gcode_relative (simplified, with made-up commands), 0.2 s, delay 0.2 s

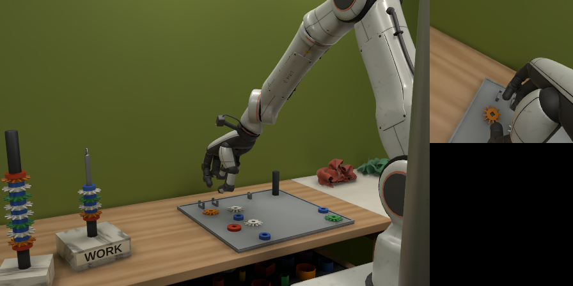R 686 79 86, -2 21 -98, 100 5 -1, 31, tips 23 30 158, 23 103 159, 9 62 105, -14 57 94, -30 55 85. Base. Camera -384 588 448, 89 -42 -19, -43 -90 -1

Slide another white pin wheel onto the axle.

G91 G1 X4.5 Y-22.9 Z-22.5 A0.2 B-0.5 C-1.3 S31.0
